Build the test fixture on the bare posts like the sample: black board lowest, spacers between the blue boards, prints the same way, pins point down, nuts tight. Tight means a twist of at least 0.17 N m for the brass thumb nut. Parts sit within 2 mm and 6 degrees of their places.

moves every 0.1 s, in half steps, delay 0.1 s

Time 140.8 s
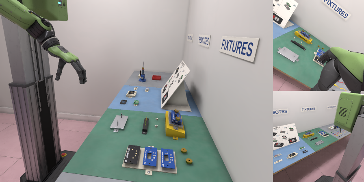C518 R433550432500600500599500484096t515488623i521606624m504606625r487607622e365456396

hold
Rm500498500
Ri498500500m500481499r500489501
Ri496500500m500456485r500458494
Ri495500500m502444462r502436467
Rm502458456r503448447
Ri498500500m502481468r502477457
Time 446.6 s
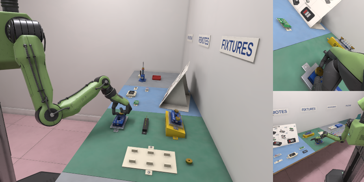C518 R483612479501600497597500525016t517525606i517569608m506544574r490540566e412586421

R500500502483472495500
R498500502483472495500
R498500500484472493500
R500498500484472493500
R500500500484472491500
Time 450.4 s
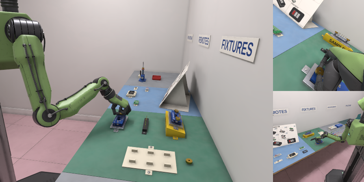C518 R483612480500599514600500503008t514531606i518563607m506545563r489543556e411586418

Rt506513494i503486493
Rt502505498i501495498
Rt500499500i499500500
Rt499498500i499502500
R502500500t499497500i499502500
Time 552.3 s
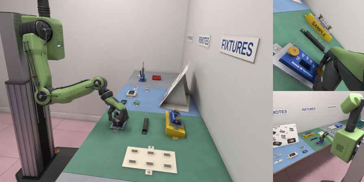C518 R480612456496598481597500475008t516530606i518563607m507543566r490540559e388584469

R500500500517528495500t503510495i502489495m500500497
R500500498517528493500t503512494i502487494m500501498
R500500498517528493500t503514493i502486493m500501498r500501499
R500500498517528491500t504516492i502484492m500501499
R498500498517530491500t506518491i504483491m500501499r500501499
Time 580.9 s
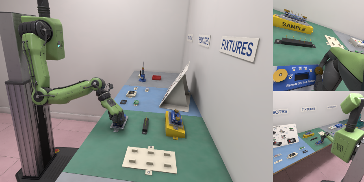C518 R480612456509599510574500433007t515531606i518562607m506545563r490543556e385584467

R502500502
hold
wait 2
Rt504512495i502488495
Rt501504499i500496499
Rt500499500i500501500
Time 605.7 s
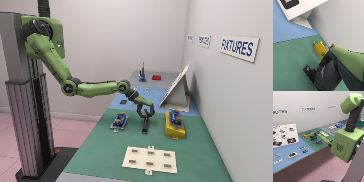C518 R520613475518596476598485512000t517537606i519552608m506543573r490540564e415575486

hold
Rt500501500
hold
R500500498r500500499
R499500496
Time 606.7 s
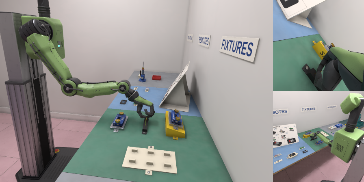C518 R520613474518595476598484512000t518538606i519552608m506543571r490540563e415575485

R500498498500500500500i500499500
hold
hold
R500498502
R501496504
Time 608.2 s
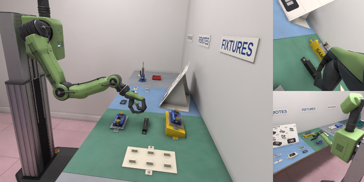C518 R506605470518594472598485510000t518538606i519552608m506543571r490540563e405581482

R430484482500508502500
R447488485498506502500
R461492489
R480496491
R493498497500502500500
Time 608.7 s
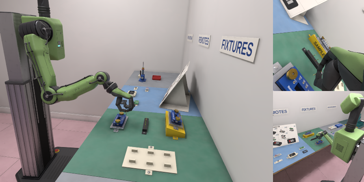C518 R491601466516594470599485505000t518538606i519552608m506543571r490540563e391585476

hold
hold
R489502496502506502500
R480504491506510501500
R474510490508512499500
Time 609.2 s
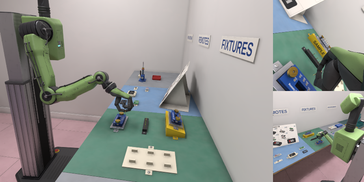C518 R489602465514595472599486500000t518538606i519552608m506543571r490540563e389585475

R478514492508510499500
R485520495
R496520499502502500500
R500514500
hold
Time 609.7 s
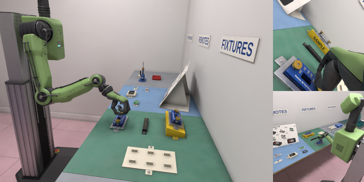C518 R486606464513596475599485495000t518538606i519552608m506543571r490540563e385586473

R500500502
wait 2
R500500500
R500502500
R500506500500500498500
R498508498
R498508498
hold
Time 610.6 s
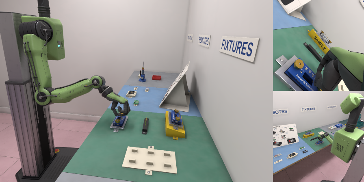C518 R485607464514596475599484495000t518538606i519552608m506543571r490540563e384586473

hold
R500502502
hold
hold
hold
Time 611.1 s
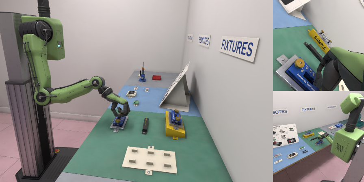C518 R485608464514596475599484496000t518538606i519552608m506543571r490540563e384586473

R502506500498498500500
R502512500
R500514500498496500500
R500514500498496500500
hold
R500504500
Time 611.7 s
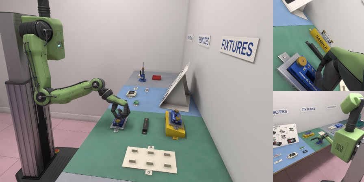C518 R486611464515595473599484498000t518538606i519552608m506543571r490540563e384586474

hold
R500500502
hold
hold
Rt500499500i500501500
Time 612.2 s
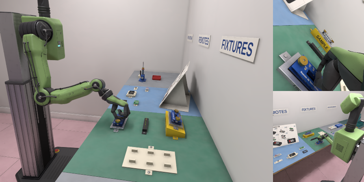C518 R486611464515595473599484498000t518538606i519552608m506543571r490540563e384586474

R500500500t500497500i500502500
Rt500496500i499504500
Rt500495500i499505500
Ri499508500m500500501r500500501
Rt500499500m500500502r500500502
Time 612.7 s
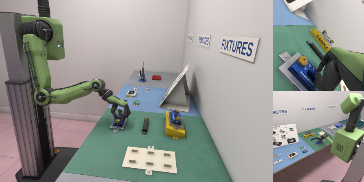C518 R486611464515595473599484498002t517533606i519556608m506543571r490540563e384586474

hold
Ri500501500m500500502r500500502
hold
hold
R498492498
R498482500
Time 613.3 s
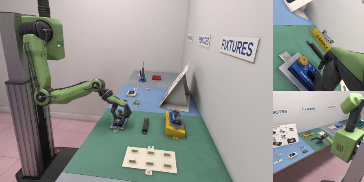C518 R486611464515595473599484498004t517533606i518561608m506543574r490540566e383586474

R513476502500500500500
R533474504
R562484505502498500500
R583496508502496500500
R593504508500494500500
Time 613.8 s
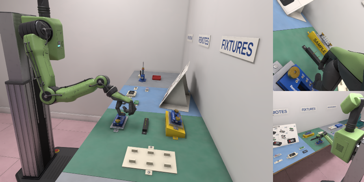C518 R496606465515595474599484499004t517533606i518561608m506543574r490540566e395584476

R593504508500492500500
R580502506500494500500
R568502506500494500500
R552502505
R537500504500496500500
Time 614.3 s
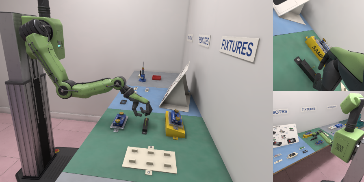C518 R516607467515595475599485505004t517533606i518561608m506543574r490540566e412576481

R521500502
hold
R500500502
hold
hold
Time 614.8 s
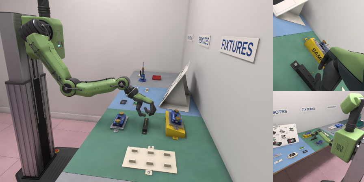C518 R519607467516595475599485506004t517533606i518561608m506543574r490540566e415574481

hold
R501514504500498498500
R499528508500496498500
R499534508
R501524504
R500514500
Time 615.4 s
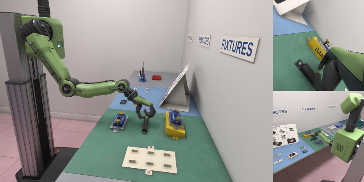C518 R519612469517595475599484507004t517533606i518561608m506543574r490540566e414575482

hold
hold
hold
R500500500
hold
hold
R500500502
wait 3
Rt500505500i500495500
hold
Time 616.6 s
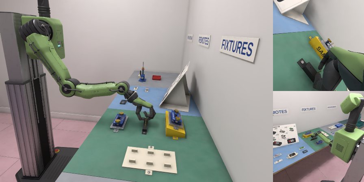C518 R519614469517595475598484507004t517533606i518561608m506543574r490540566e414575482

R500500502i500495500
Ri501495499
Ri501495499
Rt500501500i501495499
Rt500502500i500497500
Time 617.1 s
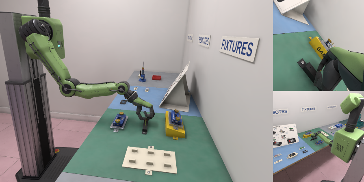C518 R519614469517595475598484507000t517538606i519554608m506543574r490540566e414575482

Rt500500499i500500499
Rm500500499r500500499
Ri500500499m500500498r500500498
Rt500501500i500499500
Rm500500498
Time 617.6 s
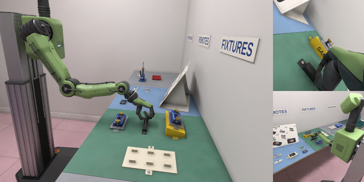C518 R519614469517595475598484507000t517538606i519553607m506543573r490540564e414575482

hold
R500496500
R500492500500500502500
R502490498
hold
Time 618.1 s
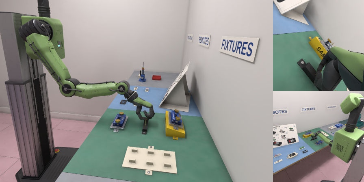C518 R519613469516595475599485507000t517538606i519553607m506543571r490540564e414575482

R500498500
R498500500500500500500
hold
R496492499r500500499
R491474497498498498500
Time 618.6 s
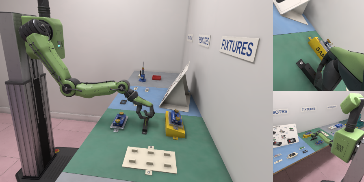C518 R519612469516595475599485507000t517538606i519553607m506543571r490540564e414575482

R475466494496500499500
R449470489498504500500
R428478484500508502500
R420480484500510500500
R422482483500510500500
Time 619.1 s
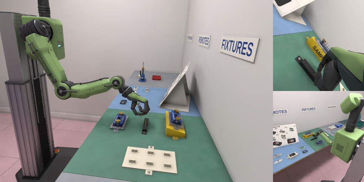C518 R507605466516595473599485504000t517538606i519553607m506543571r490540563e403581478

R432484485500508500500
R447486489500506502500
R460490493498504502500
R475494494
R489498498
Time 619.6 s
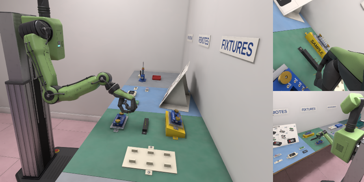C518 R493602463514595472599485499000t517538606i519553607m506543571r490540563e393584474

hold
hold
R500500500
hold
R491500497502504500500
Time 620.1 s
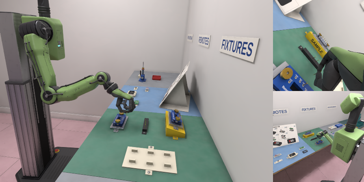C518 R492602463514595471599485499000t517538606i519553607m506543571r490540563e392584474

R477500494506510499500
R464504490508514499500
R457508489510516498500
R466516490508512499500
R481522495
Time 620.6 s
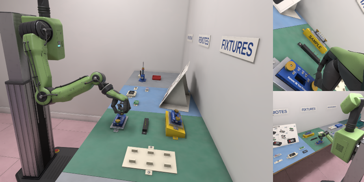C518 R484603461512596477598484487000t517538606i519553607m506543571r490540563e385585470

R494520499
R500512502
hold
R500500500
Rt501501500
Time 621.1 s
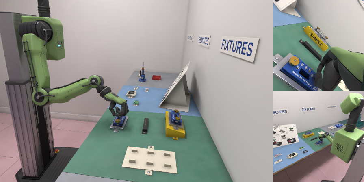C518 R483606461512597477598485487000t517538606i519553607m506543571r490540563e383585470

R500502498
R500506500
R498508500
R498508500500498500500
Rt500501499
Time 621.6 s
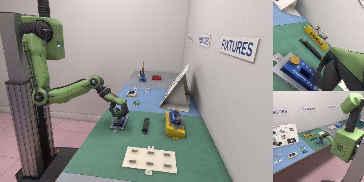C518 R483607460512597477598485487000t518538606i519553607m506543571r490540563e383585470

R500502500
hold
hold
R502482502500500500500
R505468503500502502500
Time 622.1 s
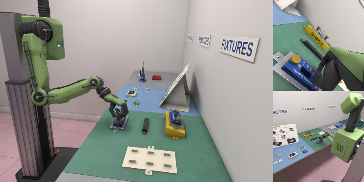C518 R483608460512597477598485487000t518538606i519553607m506543571r490540563e383585470

R521468506500500502500
R539480511500496500500
R544490510500494500500
R538496510
R523498504500498500500
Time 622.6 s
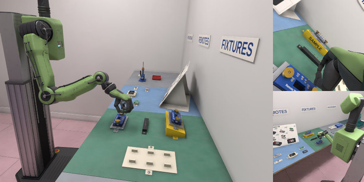C518 R491602463512597477598485490000t518538606i519553607m506543571r490540563e392584473

hold
hold
hold
hold
R481502497i500499500
R464504492498502500500
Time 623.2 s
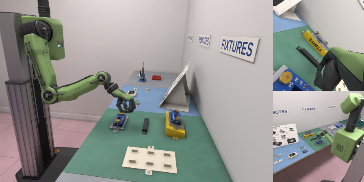C518 R491602463512597477598485490000t518538606i519553608m506543571r490540563e392584473

R453508488498502500500
R457512489498502500500
R475520494
R492522499
R500516500
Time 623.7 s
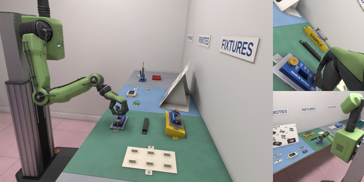C518 R483605461512596475598485489000t518538606i519552608m506543571r490540563e384585470

hold
hold
hold
R502502498
R501504496
R502506498500500498500
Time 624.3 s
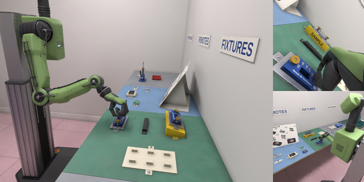C518 R483607460512596476598485489000t518538606i519552608m506543571r490540563e383585470

R500506500
hold
hold
R500502500
hold
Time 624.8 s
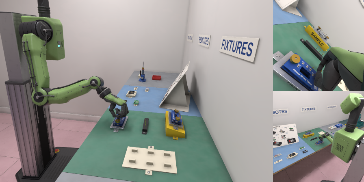C518 R483608460512596476598485489000t518538606i519552608m506543571r490540563e383585470

R500502500
R500506502498498500500
R498514502498496502500
R498518502498496502500
R498518500498496500500
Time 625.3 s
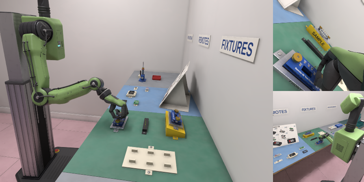C518 R483610460512596475598485491000t518539606i519552608m506543571r490540563e382586470

hold
hold
R502500500
hold
R500500500
R504484499t499499501i500501500r500500501
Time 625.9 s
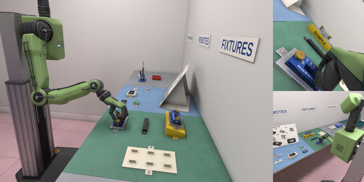C518 R483612460512596474599485492000t518539605i519552608m506543571r490540563e382586471

R512464500500502500500t499497501i499505500m500500502r500500502
R543462501500500498500t499495501i499508500r500500503
R575484501500496498500t500495500i499508500m500500502
R598500503500494500500m500500502
R604506502500492500500
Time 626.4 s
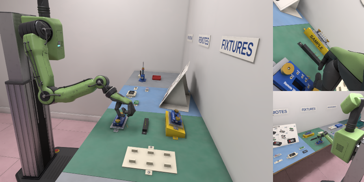C518 R496606460513596474599485494003t518533606i518561608m507543574r490540566e395583473

R596504501498492500500
R584504502498492500500
R565502503
R549502502500496498500
R529500501
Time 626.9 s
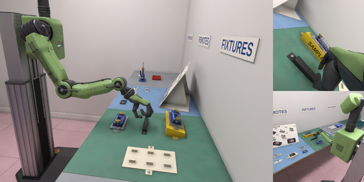C518 R516607461514596474599485499004t518533606i518561608m507543575r490540566e413575477

hold
hold
hold
R499516504498498500500
R499530506498496500500
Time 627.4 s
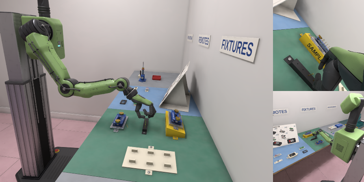C518 R518608461515595474599484501004t518533606i518561608m507543575r490540566e414574478

R497534507
R498526502500498500500
hold
R500506500
hold
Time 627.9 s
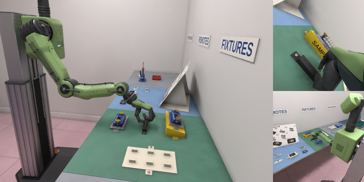C518 R517614462515595474599485502004t518533606i518561608m507543575r490540566e413575479

hold
hold
Rt500505500i501495500
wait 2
Ri500495500
Ri500495500
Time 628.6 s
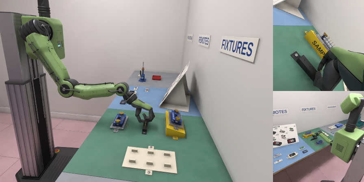C518 R517614462515595474599485502000t518538606i519556608m507543575r490540566e413575479

Rt500501500i500495500
Rt500502500
Rt500499500i500499500
Rt500500499i500499499m500500498r500500499
Rt500501499i500498499r500500498
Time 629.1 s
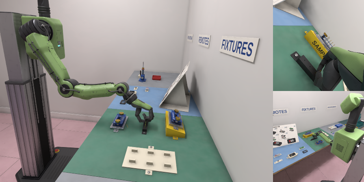C518 R517614462515595474599485502000t518537606i519552608m507543574r490540566e413575479

Rm500500498
Rm500500498
Rr500500499
hold
hold
R490480500502504500500
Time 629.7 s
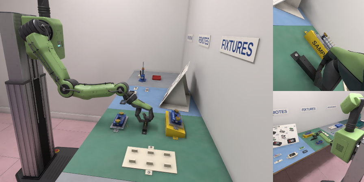C518 R517614462515595474599485502000t518538606i519552608m507543571r490540563e413575479

R476462500506508499500
R447458499506510499500
R422464497502510502500
R414470497500508502500
R422472497500506500500
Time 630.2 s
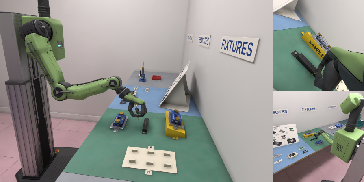C518 R503605461514596476599485494000t518538606i519552608m507543571r490540563e402581475

R439480499500506500500
R457486497
R478492500
hold
hold
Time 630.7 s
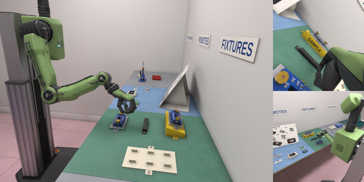C518 R493602461513596475598484492000t518538606i519552608m507543571r490540563e394583473

hold
R481500497498500502500
R460502495496500503500
R448508495496500503500
R453514496496498501500
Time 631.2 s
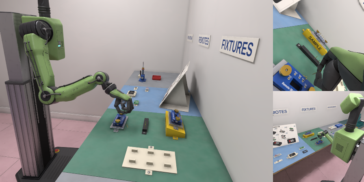C518 R487602460512596473599486492000t518538606i519552608m507543571r490540563e388584471

R471520497
R489524498
R500516500
hold
hold
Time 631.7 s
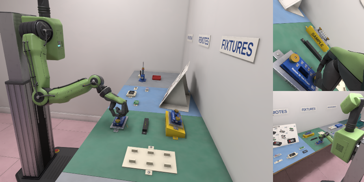C518 R483606460512595472599486493000t518538606i519552608m507543571r490540563e383585470

R500500500
hold
hold
R500502502500498500500
R500506502
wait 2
